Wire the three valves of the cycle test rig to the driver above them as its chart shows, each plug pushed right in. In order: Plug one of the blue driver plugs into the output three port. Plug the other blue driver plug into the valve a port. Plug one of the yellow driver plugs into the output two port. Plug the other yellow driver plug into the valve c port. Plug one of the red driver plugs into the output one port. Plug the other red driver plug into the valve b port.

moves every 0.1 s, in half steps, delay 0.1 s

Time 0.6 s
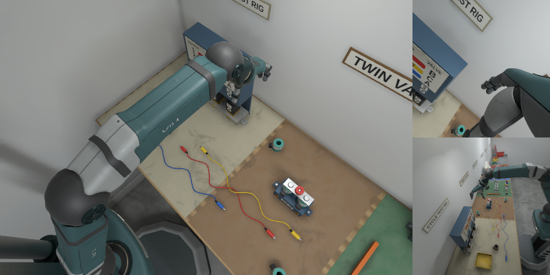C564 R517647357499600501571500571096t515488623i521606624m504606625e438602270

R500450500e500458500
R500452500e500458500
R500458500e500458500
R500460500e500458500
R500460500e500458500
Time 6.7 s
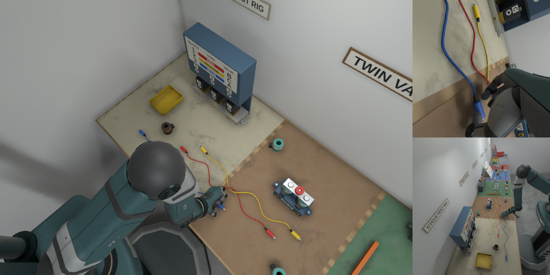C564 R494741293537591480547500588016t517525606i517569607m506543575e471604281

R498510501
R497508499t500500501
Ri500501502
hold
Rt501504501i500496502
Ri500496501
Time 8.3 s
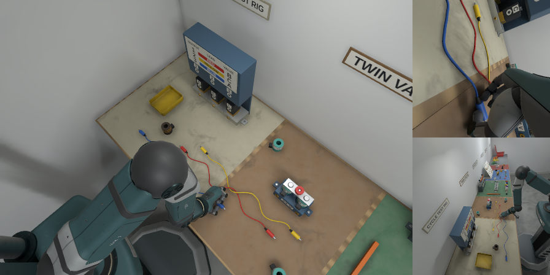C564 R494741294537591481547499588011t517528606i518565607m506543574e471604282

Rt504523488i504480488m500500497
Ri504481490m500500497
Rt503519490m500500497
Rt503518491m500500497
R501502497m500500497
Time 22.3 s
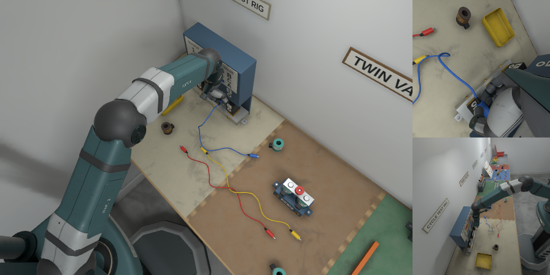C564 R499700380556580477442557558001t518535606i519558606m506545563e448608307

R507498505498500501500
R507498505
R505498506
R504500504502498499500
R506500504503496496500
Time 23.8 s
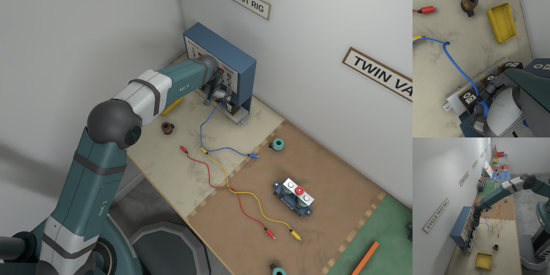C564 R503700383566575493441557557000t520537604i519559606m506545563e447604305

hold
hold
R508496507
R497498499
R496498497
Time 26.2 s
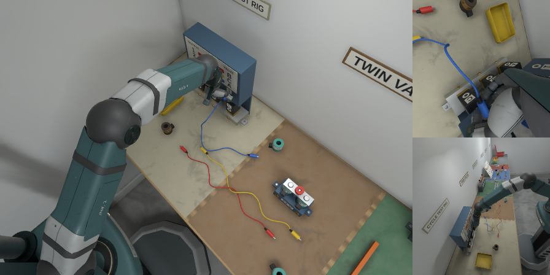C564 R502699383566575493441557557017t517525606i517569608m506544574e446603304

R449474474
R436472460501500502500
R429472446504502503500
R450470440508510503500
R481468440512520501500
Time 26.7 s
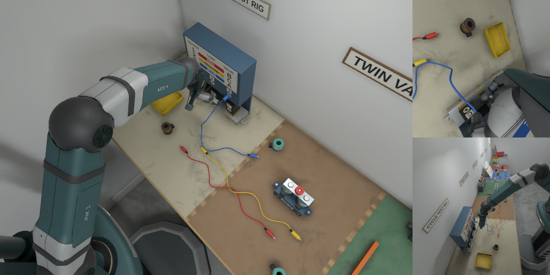C564 R486691373565576495441554560017t517525607i517569608m506543574e436586293

R521480452516528501500
R544496463518530500500
R556512468518532500500
R556522470520530499500
R557530467520530499500
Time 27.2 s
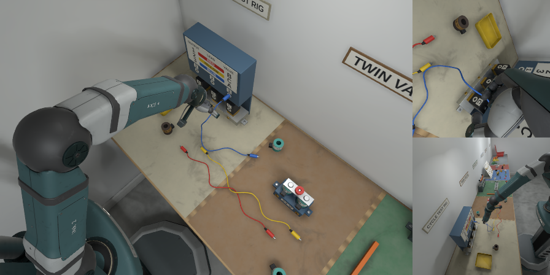C564 R492689362563577491457544579017t517525607i517569608m506543574e437581286

R557534467520530499500
R557538467521530498500
R557542467521528498500
R559546466521528498500
R559552466523528497500
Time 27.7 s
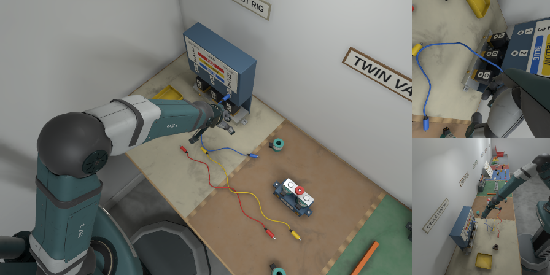C564 R507699353561579488483528595017t517525607i517569608m506543574e445584285

R557560465523528497500
R557570465523526497500
R551576468521524497500
R545576473518520496500
R532560480513514498500
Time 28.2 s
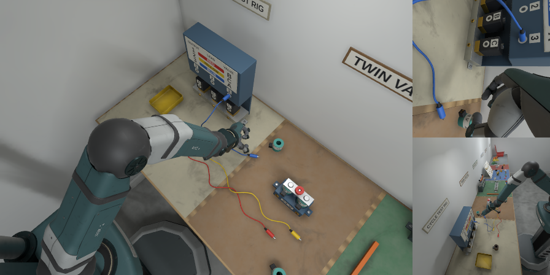C564 R522716345559580489509507599017t517525607i517569608m506543574e458595288

R522540485508510498500
R512520492
R504506498502502499500
R500500500
hold
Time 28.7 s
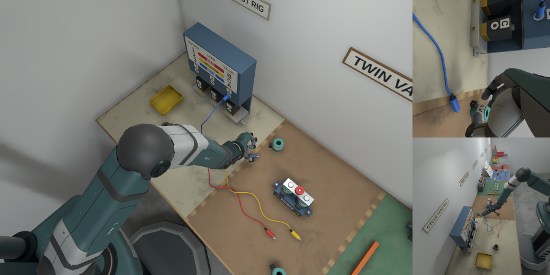C564 R527726341559580490517500599017t517525607i517569608m506543574e464603290

R500502500
R502516499
R502530499
R503544501
R501552502
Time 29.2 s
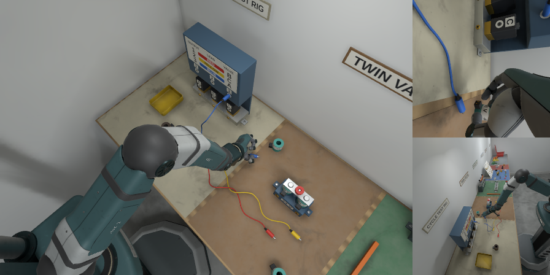C564 R528730341559580490517500599017t517525607i517569608m506543574e465606291

R500550500
R500540500
R499528498
R498518501
hold
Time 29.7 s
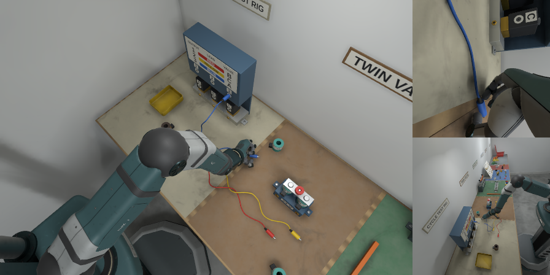C564 R528741341559580490517500599017t517525606i517569607m506543574e469615295

R500508500
hold
hold
Rt501505501i500496501
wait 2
Ri500495500
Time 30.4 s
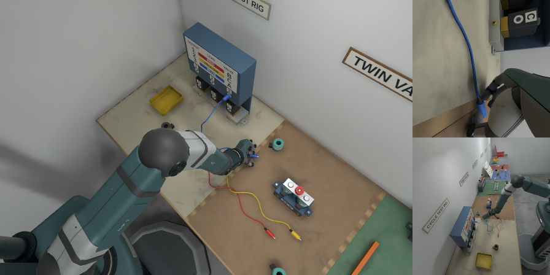C564 R528741342559580490517499599013t516527607i517567607m506543574e469615295

hold
Rt501498500i501495500
Rt501497500i501495500
hold
Ri501495500
Rt501504499i501496499
R497510495t502515494i503487493m500500497
Rt503524488i504479487
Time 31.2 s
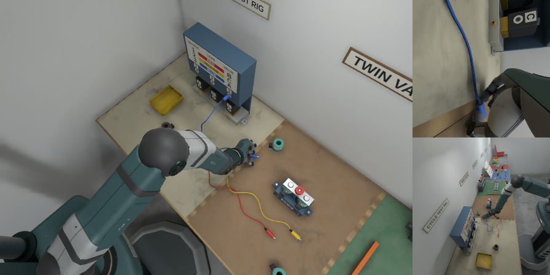C564 R528741342560580490517499599010t517529606i518563607m506543574e469615295

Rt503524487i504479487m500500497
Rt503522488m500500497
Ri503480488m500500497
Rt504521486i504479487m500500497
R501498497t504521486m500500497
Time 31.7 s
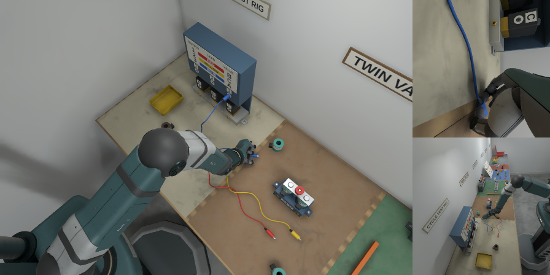C564 R528741342559580490517499599002t517535605i519560606m506544569e469616295

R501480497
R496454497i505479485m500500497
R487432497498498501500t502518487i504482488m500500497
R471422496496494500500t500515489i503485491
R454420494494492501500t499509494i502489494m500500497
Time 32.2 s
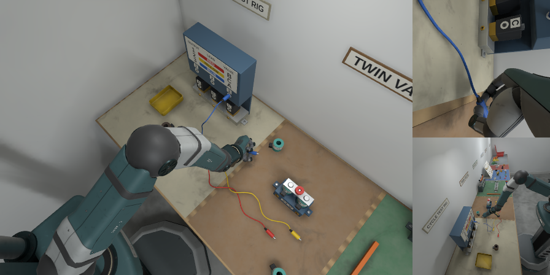C564 R526730341559580490516501599000t520536605i518558606m506544565e466608292

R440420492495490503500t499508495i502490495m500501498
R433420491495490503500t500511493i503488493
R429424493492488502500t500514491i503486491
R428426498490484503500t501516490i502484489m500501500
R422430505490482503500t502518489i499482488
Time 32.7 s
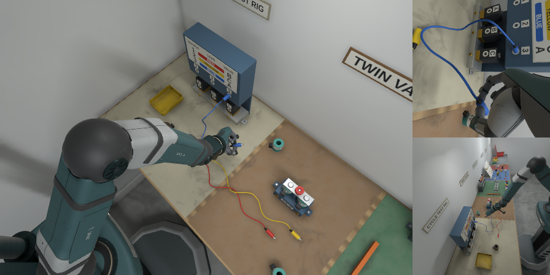C564 R509709339559580492505507600001t517536604i522558606m506545562e451587284

R418434514488480504500t504520488i503480486
R413444527487476504500
R413454541484472504500t504523486i504477484
R411466551484468504500i505477484
R413474559484468504500
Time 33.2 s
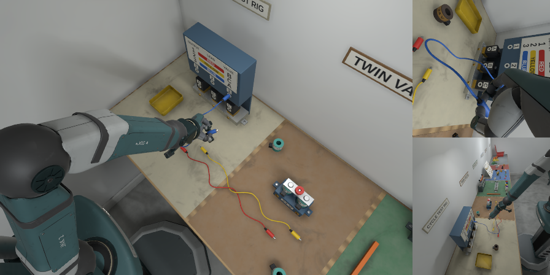C564 R487693346559581495483518597000t517536604i519558607m506545562e434575276

R415484567483468502500
R417494572483466502500
R420504577483468502500
R427514583483470502500
R438528586485472501500
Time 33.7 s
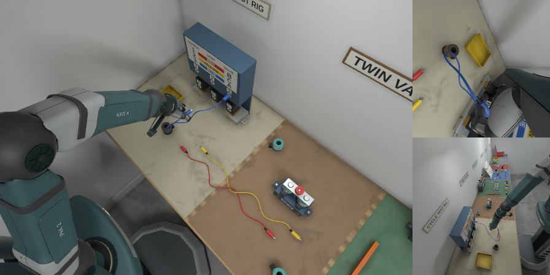C564 R464692366559581500453534581000t517536605i519558607m506545562e427578284

R450542587487476500500
R466554584488480499500
R479564580491486500500
R491572576493490499500
R499576574493492499500
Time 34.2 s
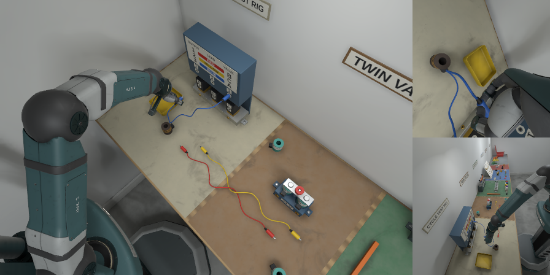C564 R457705387559581501441542569000t517536605i519558607m506545562e427590301

R507572572495492498500
R514566569496494500500i505477482
R525552564497496499500
R536536558499498498500
R539522548
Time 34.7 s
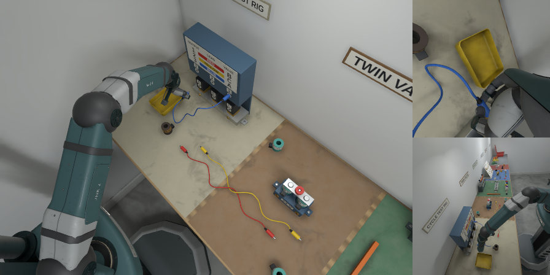C564 R462723407559580499438547563000t517536605i519558607m506545562e431618319

R534514537
R523508524502500499500
R512502510
Rt505521488i505478483
Rt504518491i504481486m500500499
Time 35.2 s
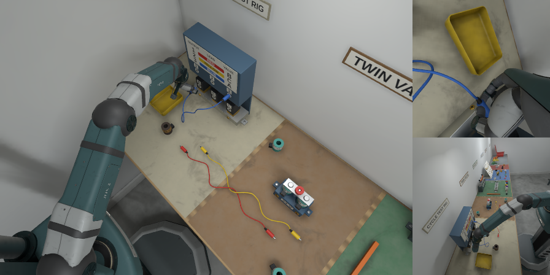C564 R467725412560580499438547563000t517536605i519558607m506545562e434627322

Rt503514494i503484490m500501498
Rt502510496i502487492
R504502503495502503500i502488492m501500500
R508502507481508507500m500499501
R510502506479508508500t503512494i498488491
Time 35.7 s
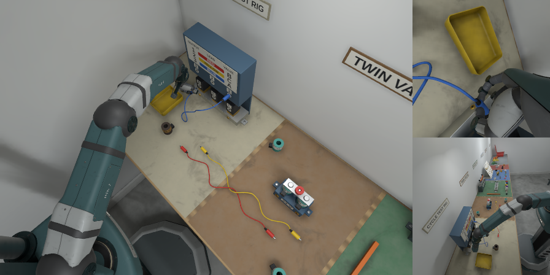C564 R467725412559581496438548562001t516535606i525556607m507546561e434628322

R506502504488504504500i495489493m500500501
R504498503t505512495m500500501
R503498501t504511495i500488493
R505500502
R506500504
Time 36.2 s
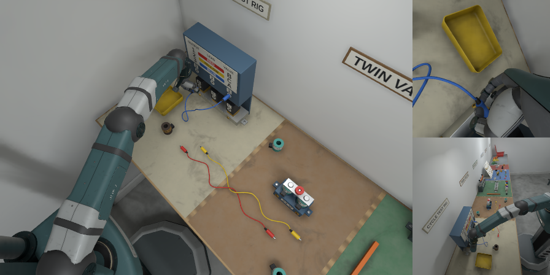C564 R469725413556582488438551560002t518535606i521557607m507545562e435639324

R507498505504498498500
R507498505509494496500
R506498504513492494500
R509498505513494494500t503514493i499486490
R511498508509496496500t503517491i500484488
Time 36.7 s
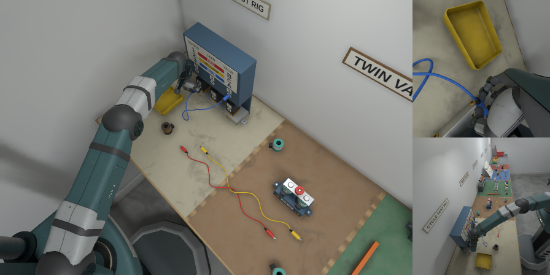C564 R470725414560580496438549561002t518535606i522557607m507545562e435634323

R509498509t503519490i501482486
R512494512t503521489i503480485
R512498510t503522487i505478483
R511496508502500499500t503523487
R511496508
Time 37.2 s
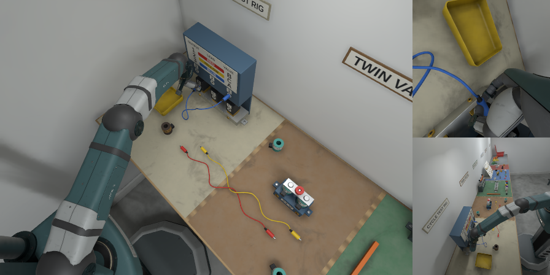C564 R471725416561580498437549561000t520536604i519557607m507545562e436635323

R511496508i506477482
hold
R506496504
R500496500
R496496497
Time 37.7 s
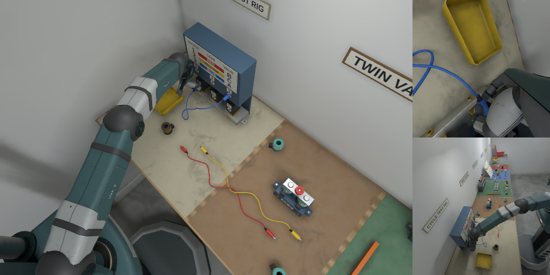C564 R472725416561579499437549560000t520537604i519557607m507545562e436637323

R496496496
hold
R498498496
R498498496t502522487i506477480
hold
hold
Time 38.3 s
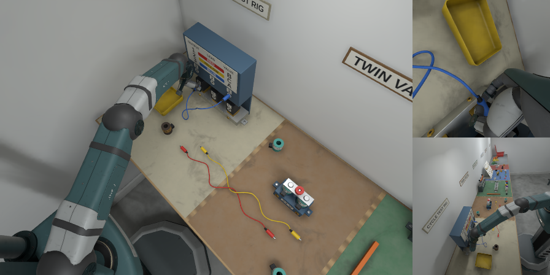C564 R472725416561579499438549561000t519537605i518558607m507545562e436635323

R499498498
hold
hold
hold
R499498498
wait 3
Rt501516492i504482487
Rt500505498i501494497
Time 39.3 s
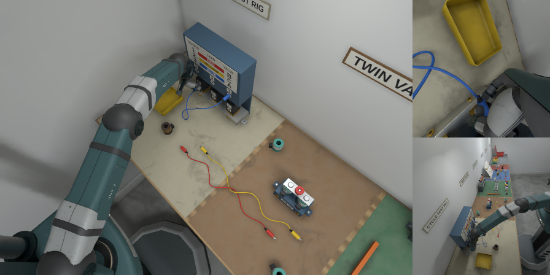C564 R472725416561579498438549561000t519537605i518558607m507545562e436635323

Rt500499500i500501500
R500500500t500496501i499503500
Rt500495501i499505499m500500501
Rt499490499i499510499m500499505
Rt499491500i499509500m500499506
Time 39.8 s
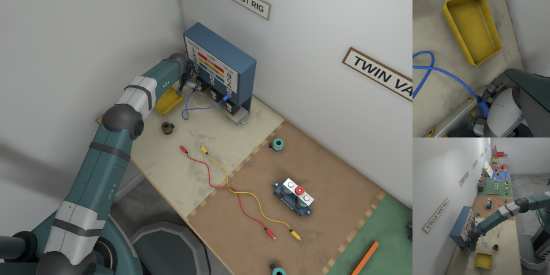C564 R472725416561579499438549561007t518531606i518562607m507545563e436635323

Rt499495500i499505500m500500506
Rm500500506
Rm500500505
R496498497m500499504
R486488494
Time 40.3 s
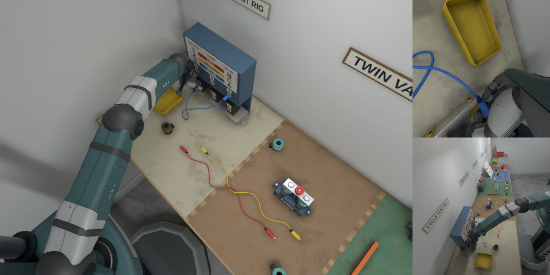C564 R472725416561579499438549561017t517525606i517569607m507544572e436635323

R471478487501500502500
R455472477
R442470464499498503500
R432466449499500503500
R431462434502502504500
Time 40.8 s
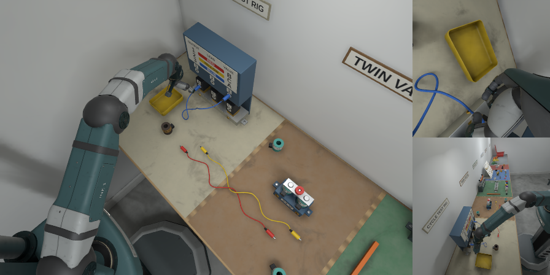C564 R459718408559581500436547561017t517525606i517569607m507543574e430616319

R455450422504506503500
R486438418504510503500
R517432418504512503500
R537430421505516502500
R547430423505518502500
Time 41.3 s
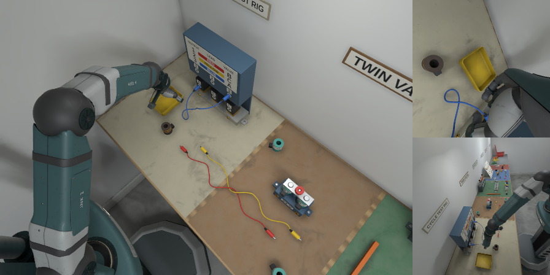C564 R456701386558582499441543569017t517525606i517569607m507543574e427591302

R551434423506518499500
R559440420506520499500
R565448419506522499500
R571460418507524501500
R576470420506526499500
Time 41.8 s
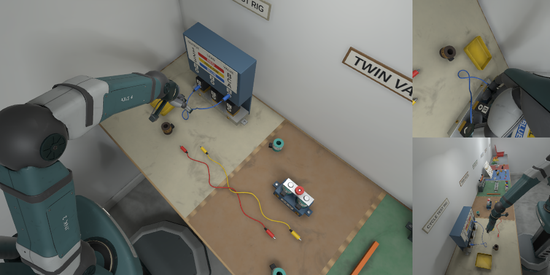C564 R469687367557582494454538580017t517525606i517569607m507543574e428579286

R581480420508528498500
R585488420508530498500
R588498421508530498500
R588504421508530498500
R585506420509530496500
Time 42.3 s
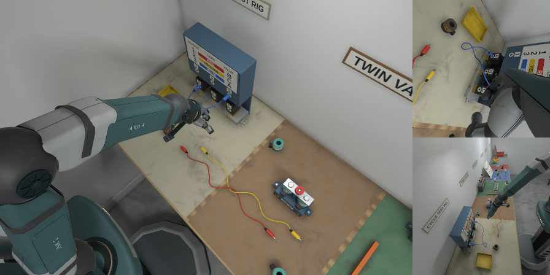C564 R490684346555582486478531592017t517525606i517569607m507543574e431573273

R583506415509530496500
R579506412507530496500
R576506409507530496500
R572508406509530496500
R568508404508530494500
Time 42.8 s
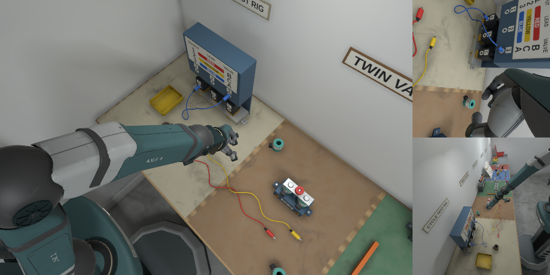C564 R510686323552582477506523597017t517525606i517569607m507543574e436572266

R565508401508530494500
R562512400508530494500
R563520402508530494500
R565530405506530495500
R567540411505528493500
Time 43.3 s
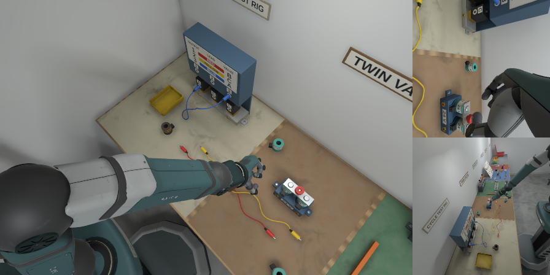C564 R526690298549582469534514593017t517525606i517569607m507543574e442573260

R567552418505526493500
R564562426505524493500
R566572434505520493500
R563580442505518493500
R562582449505516493500
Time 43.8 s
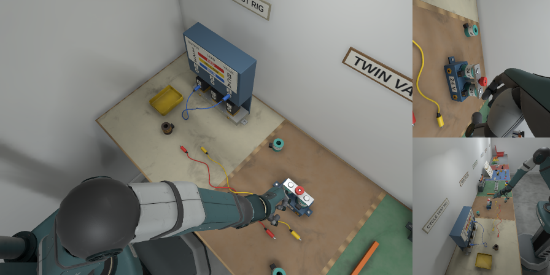C564 R543705278546581463555507584017t517525606i517569607m507543574e460582258

R559582453505514493500
R553576458504512494500
R540560469504510494500
R528540480
R513520491501502497500
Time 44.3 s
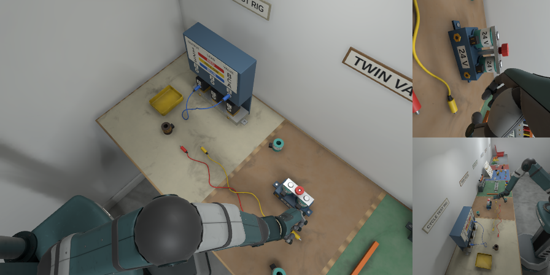C564 R557724267545580461565501576017t517525606i517569607m507543574e478599256

hold
R500500500
hold
R500504500
R500518500
R501532502
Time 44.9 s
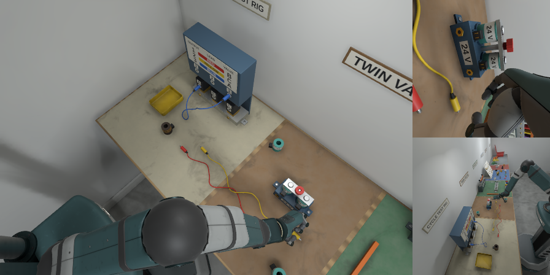C564 R558727267546580461565500576017t517525606i517569607m507543574e481603256

R501546502
R501554502
R498550501
R498538501
R498526501
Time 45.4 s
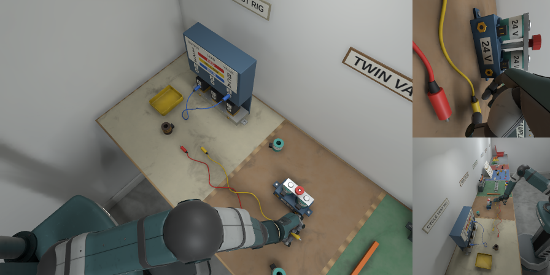C564 R558740267546580461565500576017t517525606i517569607m507543574e486613257

R501518502
Ri500500501
hold
Rt501500501
hold
Rt501504501i500496501
hold
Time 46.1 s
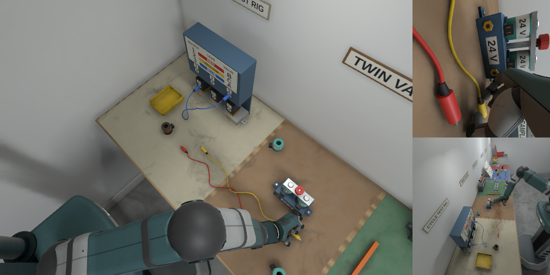C564 R558741267546580461565499576016t516525606i517568607m507543574e487614258

Rt501504501
Rt501503500i500495500
Rt501503500
hold
R496510496t501497500i501495500
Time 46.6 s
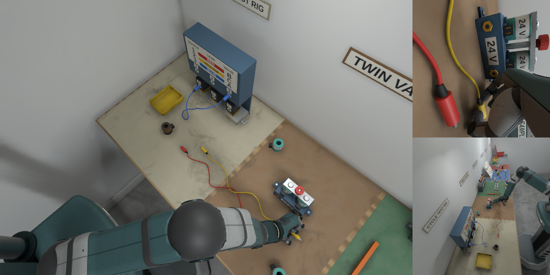C564 R558741268546580461565499576010t516529606i517565607m507543574e487614258

hold
hold
Rt501504499i501495499
Rt502515494i503486493m500500498
Rt503524488i505479487m500500497
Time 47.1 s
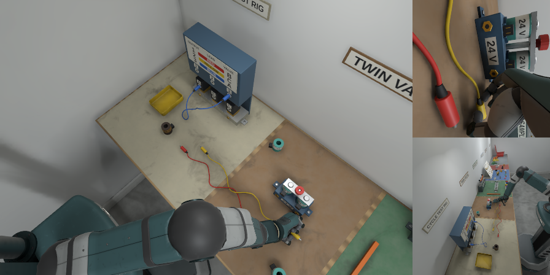C564 R558741268546580461565499576008t517529605i518562607m507543574e487614258

Rt503523488i504480487m500500497
Rt503523488i504480488m500500497
Rt504523487m500500497
Ri505479486m500500497
R499506498i505478485m500500497
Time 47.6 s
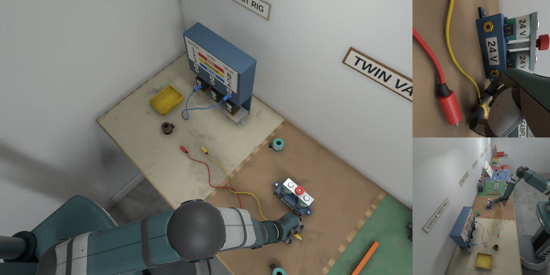C564 R558741267546580461565499576002t517535605i519560606m507544569e487614258

R496488500
R488464504498498501500t504521485m500500497
R478432513498496501500t502520485i504480486m500500497
R465414520497494504500t500517488i503484490m500500497
R455404527496490504500t499513491i503488493m500500497
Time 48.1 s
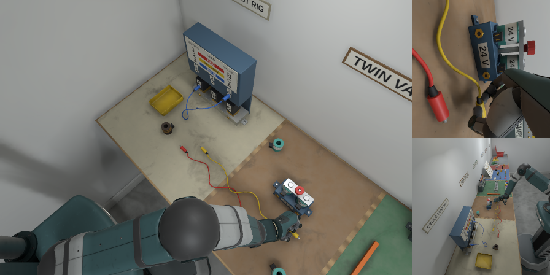C564 R554731269546580462563501578002t520534607i519558606m507544564e480602258

R449400532496488504500m500501498
R446398536496486504500t500515490i502486491
R444398536494486505500t501517488i501483489m500501500
R443398537495486507500t502520487i502481487
R444396536495486507500t503522484i505479484
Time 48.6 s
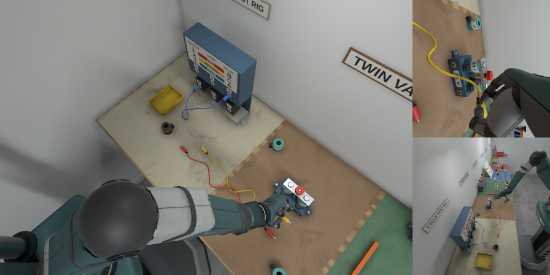C564 R542706277548580463554506584002t518534606i518559607m507545562e462584258

R444396536494484505500
R443396537494484505500t503525482i505476483
R443398537494484505500
R443396537494484505500
R443396537494482505500
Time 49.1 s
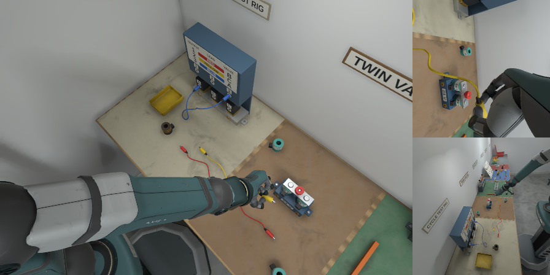C564 R525676288550580467539513591001t520535606i519557607m507545562e428567251

R443396537494482505500
R443396539494482505500
R443396539494482505500
R443396537494482505500
R443396537496480504500
